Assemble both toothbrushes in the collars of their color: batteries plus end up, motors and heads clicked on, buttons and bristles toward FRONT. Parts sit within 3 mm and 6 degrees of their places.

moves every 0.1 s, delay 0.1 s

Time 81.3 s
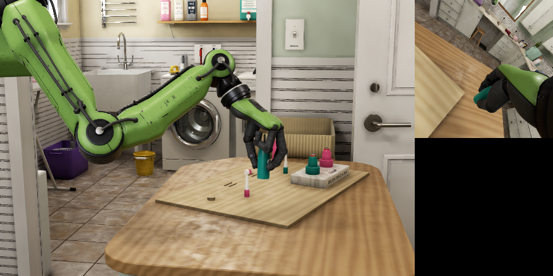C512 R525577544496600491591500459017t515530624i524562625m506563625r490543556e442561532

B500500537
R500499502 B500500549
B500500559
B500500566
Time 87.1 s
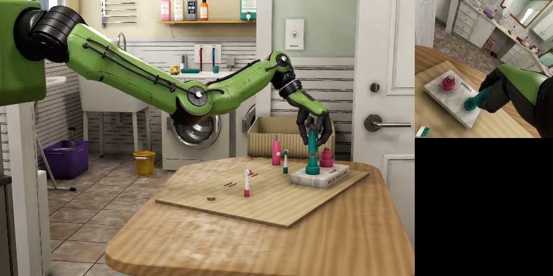C512 R567583627500600499592500460017t515530624i523561625m507563625r490543556e486553594

R500505500500500500500
R500505501
R500505501
R500506500
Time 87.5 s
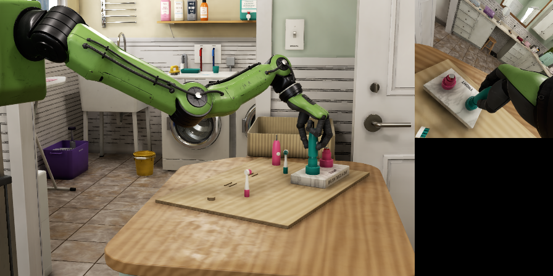C512 R567585627499600500591500460017t515530624i523561625m507563625r490543556e485553595

R500508500
R499509500
R499512500
R500516500500500501500
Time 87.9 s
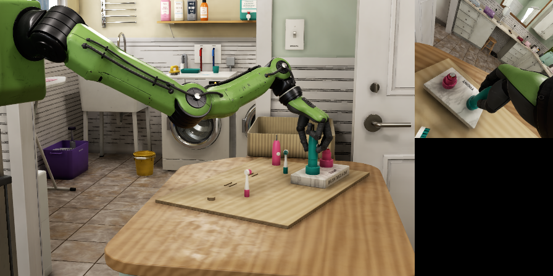C512 R567587627500600500591500460017t515530624i523561625m507562624r490543556e485554594

R500519500
R500521500t503529488i498485495
hold
hold
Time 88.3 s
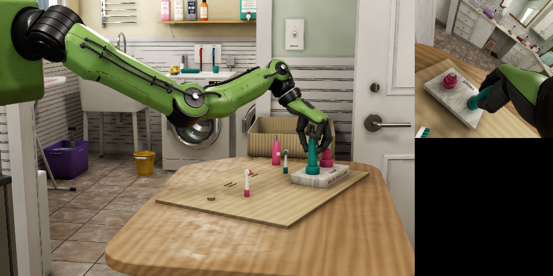C512 R567588627501600501591499460016t515530624i524561625m507563624r490543556e485554594

R500514500
R500508500
R500504500
R500502500
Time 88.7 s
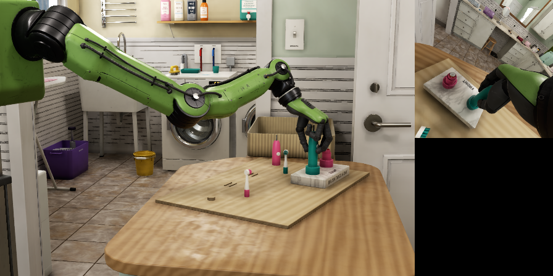C512 R567587627500600501591500459016t515530623i525561625m507563624r490543556e485554594

R500501500
hold
R500502500500500500500
hold
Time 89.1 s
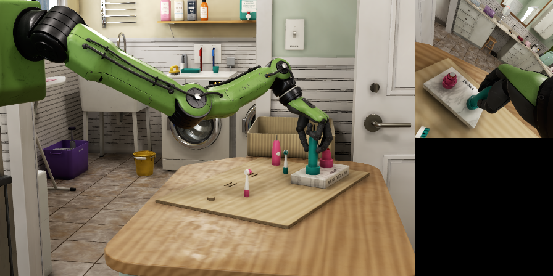C512 R567587627500600500591500459016t514530623i525561625m507563624r490543556e485554595

R500500500
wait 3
Rt503525491i497487495m499488495
R500501500t501511497i499495498m500495498
R500502500t500499500i500501500m500501500
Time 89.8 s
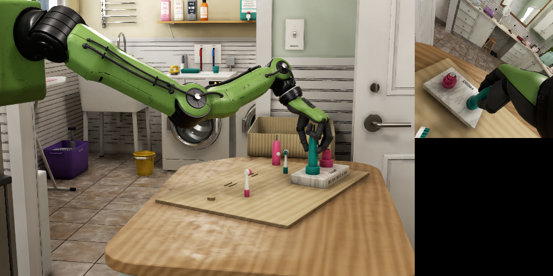C512 R567587627500600500591500459017t514530623i525561625m507563624r490543556e485554594

Rt500498500i500502500m500502500
Rt500497500i500503500m500503500
Rt500497500i500504500m500504500
Rt500491500i500512500m500509500r500499504
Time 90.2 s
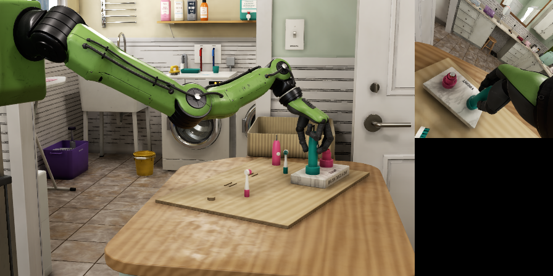C512 R567588627499600500591501459023t514527624i525564625m507566625r490543556e485554594

Rt501493501i499510500m500507501r500497506
Rr500497507
Rr500499505
Rr500500504
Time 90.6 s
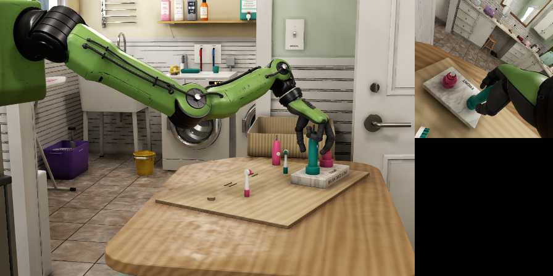C512 R567588627499600500591501459039t515520624i524574625m507574625r490540562e485554594

hold
R499499500r500500502
R498493499m500501500
R498485498499501500500
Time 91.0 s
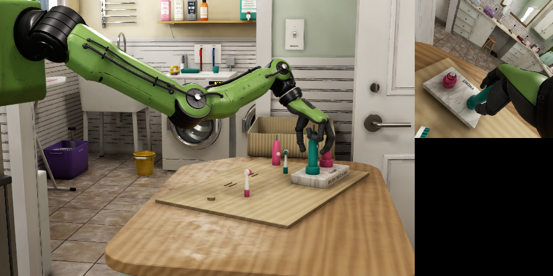C512 R567587627499600500591500459039t515520624i524575625m507574625r490540566e485554594

R497476496
R496470495498501500500
R495462494
R494457492499501500500
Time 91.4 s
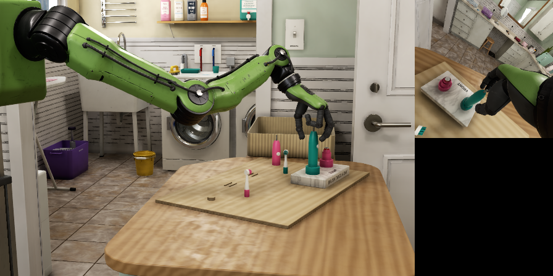C512 R565577625500600498591500458040t515520624i524575625m507575626r490540566e486552593

R495463487500506500500
R497475481502512500500
R499486477502516500500
R500493475502516500500
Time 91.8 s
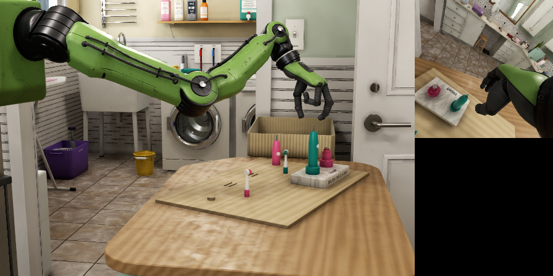C512 R564562619500600499585500448040t515520624i524575625m507575626r490540566e489546591

R500497476501516500500
R500498478501514500500
R500499481500512500500
R500499485500509499500
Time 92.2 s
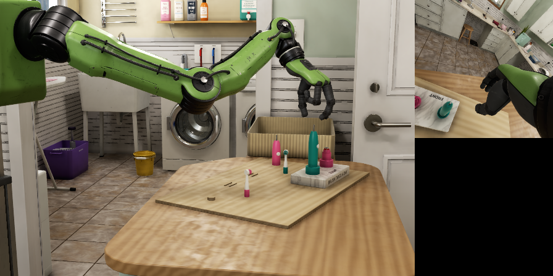C512 R564561610500600501572501430040t515520624i524575625m507575626r490540566e490544587

R499500491500506500500
R499500497500502500500
hold
R500500500
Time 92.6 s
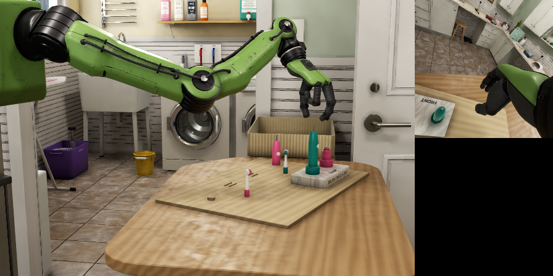C512 R563561607501600501566501425040t515520624i524575625m507575626r490540566e491543586

hold
B500500506
B500500519
R499499502 B500500535
B500500549
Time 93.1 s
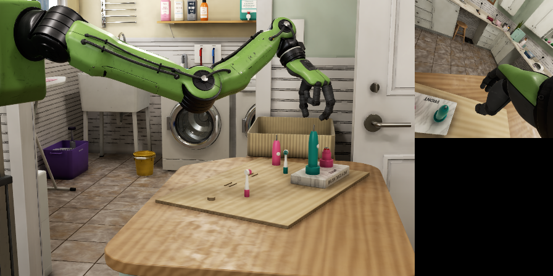C512 R563561610501600502568501427040t515520624i524575625m507575626r490540566e491543588

B500500561
R499500501 B500500569
R499500501 B500500572
B500500572
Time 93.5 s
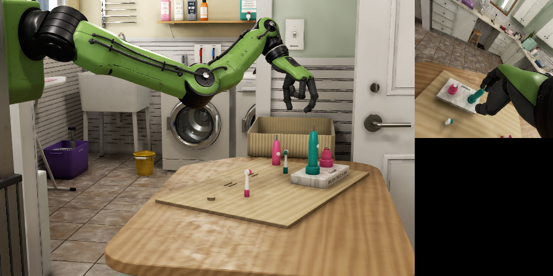C512 R557561644500600502580501440040t515520624i524575625m507575626r490540566e490543610

B500500569
B500500562
B500500551
B500500538
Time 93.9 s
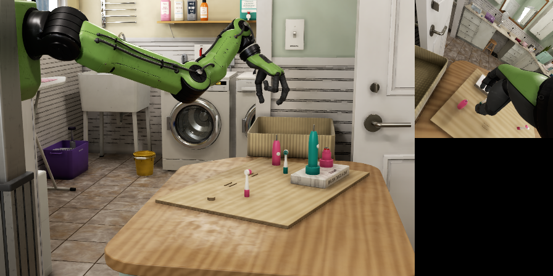C512 R542561682500600502590501457040t515520624i524575625m507575626r490540566e483543635

R501500499 B500500523
hold
R502499498
hold
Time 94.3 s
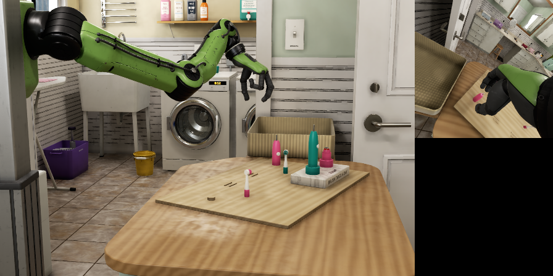C512 R534561696500600501593501464040t515520624i524575625m507575626r490540566e480543644

hold
R499500501
hold
hold
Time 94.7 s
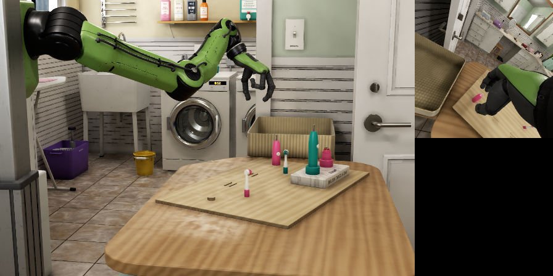C512 R535561695500600501593501464040t515520624i524575625m507575626r490540566e480543643

R503505495500504500500
R506510490499508500500
R509515486499511500500
R511518483499513500500
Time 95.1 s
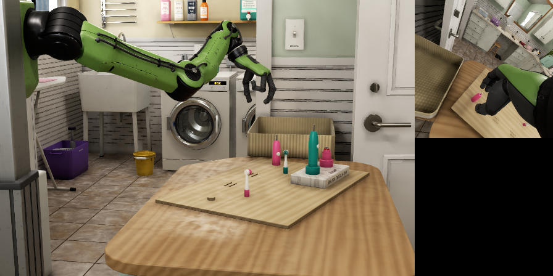C512 R536563693500600501591501459040t515520624i524575625m507575626r490540566e480544642

R512520480499515500500
R511520478499516500500
R510520479499516500500
R508519481499514500500
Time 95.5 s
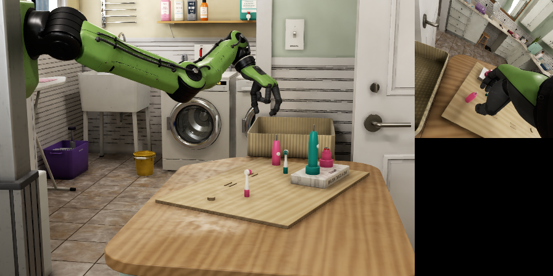C512 R541571685500600500580500440040t515520624i524575625m507575626r490540566e481544640

R507518486500512500500
R505516490500510500500
R503513493500507499500
R502510496500505499500
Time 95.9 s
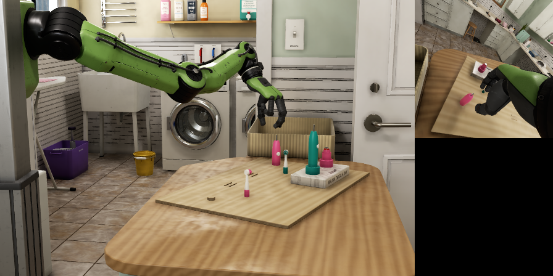C512 R544579678499600500568500426040t515520624i524575625m507575626r490540566e481544640

R501506498
hold
hold
hold
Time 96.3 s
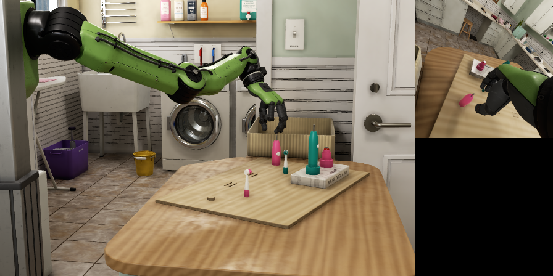C512 R545582677500600500564500424040t515520624i524575625m507575626r490540566e481545640

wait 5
R502508501500499500500
R504518502500497500500
R505528503500495500500
R506532504500493500500
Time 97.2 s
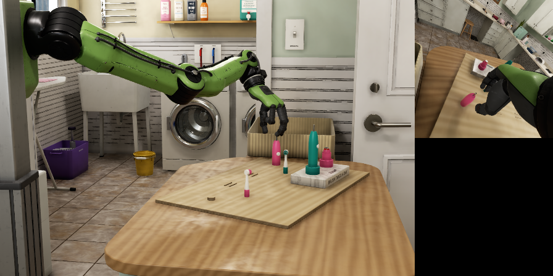C512 R546586677500600500566500425040t515520624i524575625m507575626r490540566e481546640

R506532504500491500500
R505529503500491500500
R504522503500493500500
R502515502500494500500
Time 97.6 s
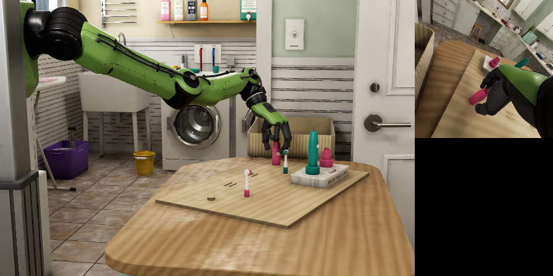C512 R548599679500600500574500433040t515520624i524575625m507575626r490540566e478549641

R501507501
hold
R500500500
hold
Rt500505500i500496500m500495500
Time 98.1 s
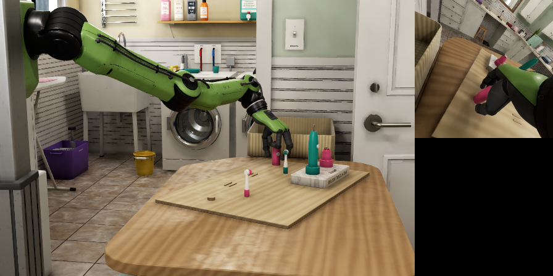C512 R549603679500600500578500437040t515520624i524575625m507575626r490540566e478550641

Ri500495500
Rt500505500i500495500m500494500
Rt500505500i500495500m500494500
Rt500504500i500495500m500494500
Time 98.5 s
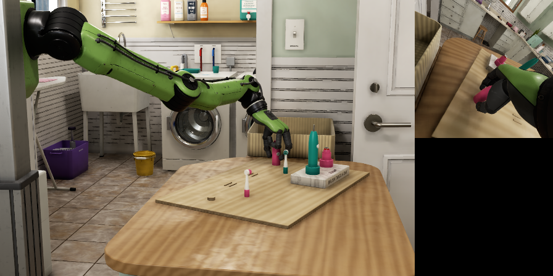C512 R549603679500600500578500437029t515525624i524570625m507569626r490540566e478550641

Rt500504500i500495500m500494500
Rt500504500i500495500m500494500
Rt499500500i500495500m500499500
Ri500494500
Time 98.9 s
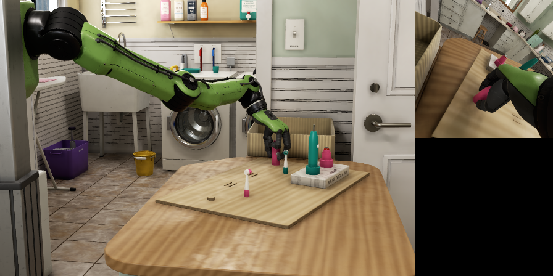C512 R549603679500600500578500437021t515528625i524564626m507563626r490540566e478550641

Rt501512497i499495498m499493497r500500499
Rt502524493i498491497m499488495r500500497
Rt503524492i498492496m499488495
R500498500t503523492i498490497m499488495r500500497
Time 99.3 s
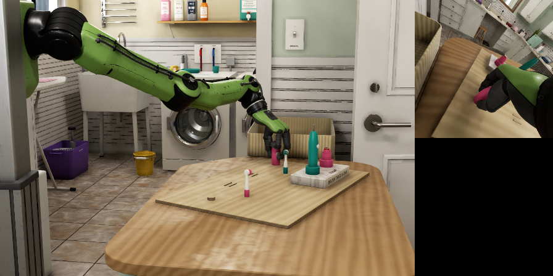C512 R549603679500600500578500437018t515529625i524562625m506562625r490540564e478550641

R500491500r500500497
R500483501499500500500
R502477505499496501500t501521493i498488496r500500497
R504475510500491501500
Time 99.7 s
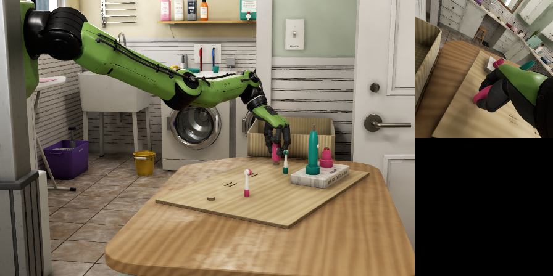C512 R549599680499600499578500438017t516530624i524563626m505562625r490540561e478549640

R507474517501486501500r500501497
R509474523502484501500
R509474525504483500500
R508475526504483500500r500501498
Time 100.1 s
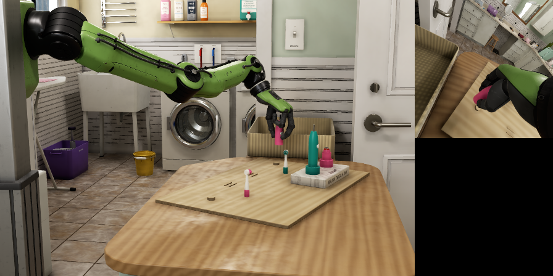C512 R552588687498600501589503455017t515530624i523563625m505562625r490541558e480544643

R507477524504484500500
R506479522503486499500
R505483518503488499500
R504487514502491499500
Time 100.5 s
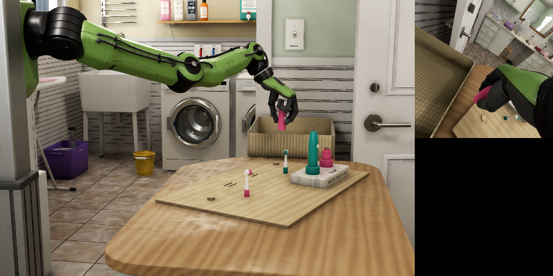C512 R556578697498600505597503477017t515530624i523563625m505562625r490542556e480538647

R502492508501495499500
R501497503501498499500
hold
hold
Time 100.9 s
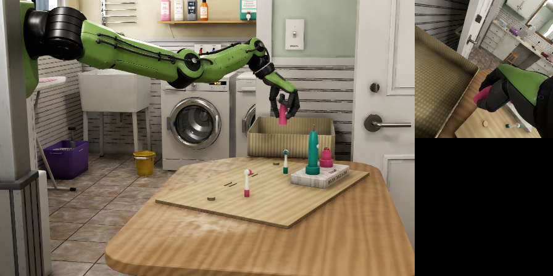C512 R557576700498600507599503483017t515530624i523563625m505562625r490542556e480536649

R499500500 B500500499
Rt500521492r500501500 B500500491
B500500476
R501500498 B500500459
R502500497 B500500445
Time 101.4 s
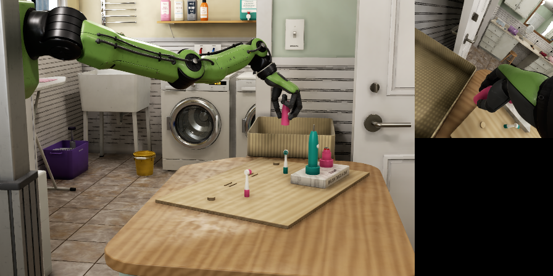C512 R559576695499600507598502480017t514530624i523563625m505562625r490543556e482536645

R502499497 B500500435
B500500430
Rt502523492 B500500432
R499500500500500500500 B500500437
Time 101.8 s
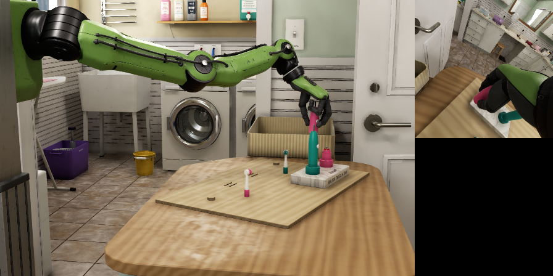C512 R576576657500600507593503463017t514530624i523562625m505562625r490543556e489536623

Rt502524492i498488496m500487495 B500500447
R499499501i498487496 B500500460
R499499502t502525491i498487495m500486494 B500500477
R498499503t502526491
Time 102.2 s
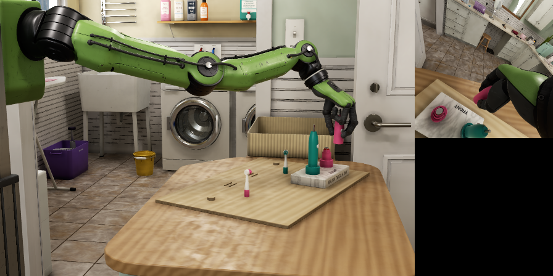C512 R583576622501600507585503448017t514530624i523562625m505562626r490543556e493535603

R498500504
R499500502
hold
hold
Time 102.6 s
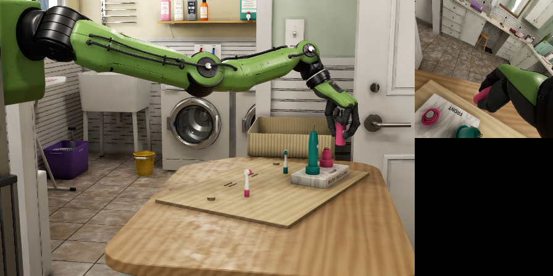C512 R583576621501600507585503447017t514530624i523562625m505562626r490543556e493536601

hold
hold
R499500508500496500500
R498500516499492500500
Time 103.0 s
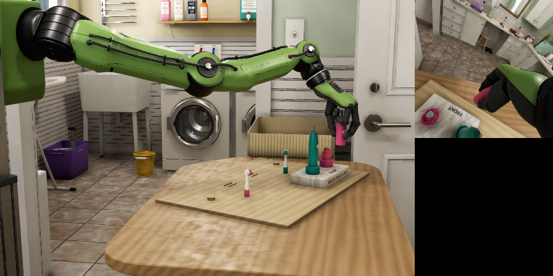C512 R583576620501600507585503447017t514530624i523562625m505562626r490543556e493536601

R497500523499489500500
R496501528499487500500
R496502531498485499500
R495502533498484499500t504526491
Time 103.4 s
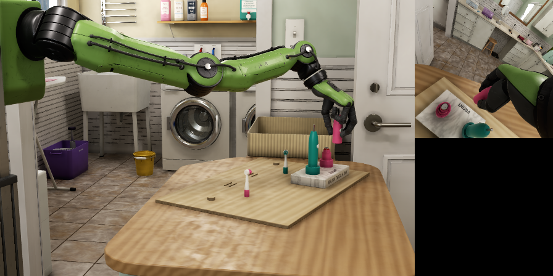C512 R583576629500600506592502460017t514530624i523562625m505562626r490543556e492536605

R495503531498485499500
R495505528498486499500
R496507521498489499500
R497508516498491499500
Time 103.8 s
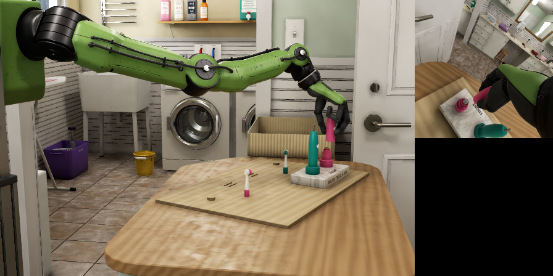C512 R581578642501600502598500482017t514530624i523562625m505562626r490543556e490537611

R499508510499493500500
R499507506499495500500
R499504502
hold
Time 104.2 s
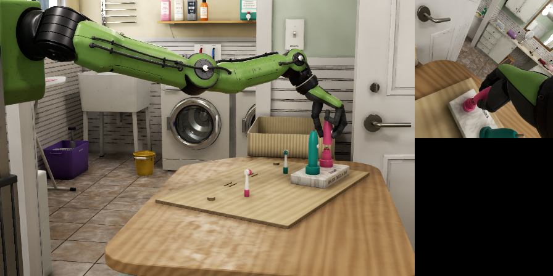C512 R580581647501600500600499493017t514530624i523562625m506562626r490543556e490537614

hold
hold
R500500500
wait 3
R499502500499499500500
R499505500
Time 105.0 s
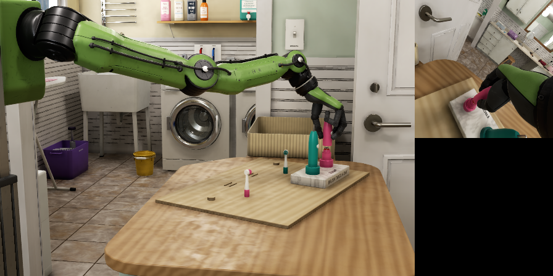C512 R580582647501600500600499493017t514530624i523562625m506562626r490543556e489537614

R499506501499499500500
R500505501500499500500
R500504500
R500504500
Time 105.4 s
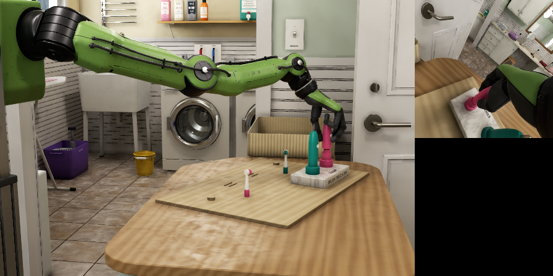C512 R580584647501600499600499495017t514530624i523562625m506562626r490543556e489538614

R500505500
R500506500
R499508500
R499510500
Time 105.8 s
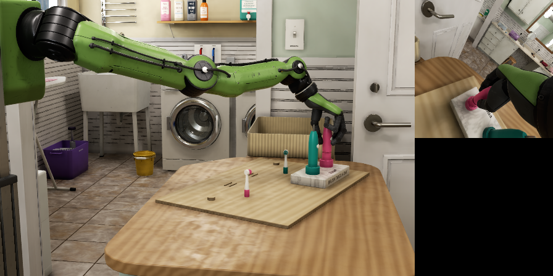C512 R580586647501600499600499495017t514530624i523562625m506562626r490543556e489538614

R499512500500500500500t503528489i498486495m500486494
R500516500t503530487i498485494m500484493
R500519500500500501500
R500520500t504531488i498485495
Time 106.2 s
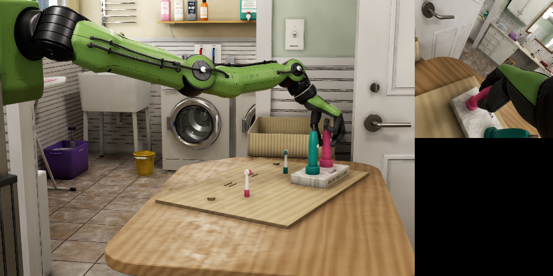C512 R580587647503600500600497495016t514530624i523562625m506562625r490543556e489538614

R500520500i498486495
R500519500
R500514500
R500508500498500502500
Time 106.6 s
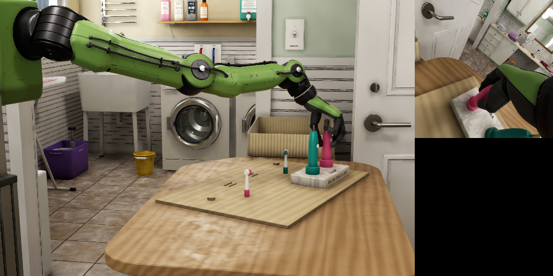C512 R580587647503600501600497495016t514530624i524562625m506562625r490543556e489538615

R500504500498500502500
R500502500
R499501500
hold
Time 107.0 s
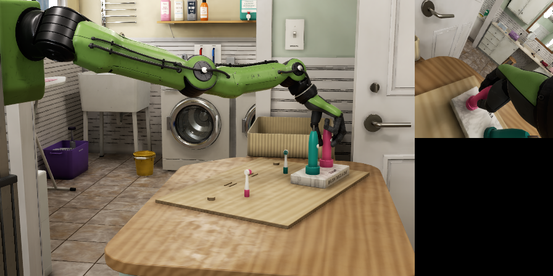C512 R580587647501600499600499495016t515530624i524562625m506562625r490543556e489538614

hold
R500502500t503523492i498489497m499487495
Rt501508498i499496499m500496498
Rt500499500i500501500m500501500
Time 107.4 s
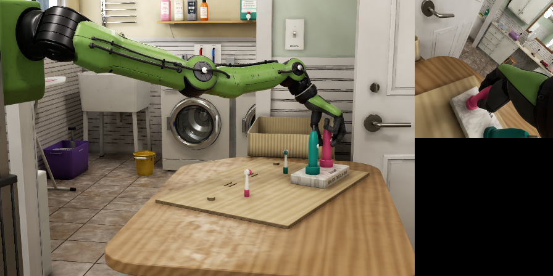C512 R580587647501600499600499495017t515530624i524562625m506562626r490543556e489538614

Rt500498500i500502500m500502500
Rt500497500i500503500m500503500
Rt500496500i500504500m500504500
Rt500490500i500511500m500511500r500498504
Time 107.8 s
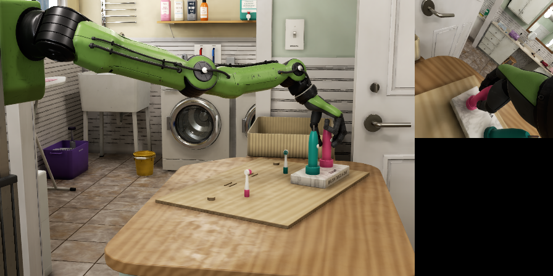C512 R580587647501600499600499495023t515527624i524565625m506565626r490543556e489538614

Rt500492500i500508500m500509500r500499505
Rr500499505
Rt501499500i499501500r500499506
hold
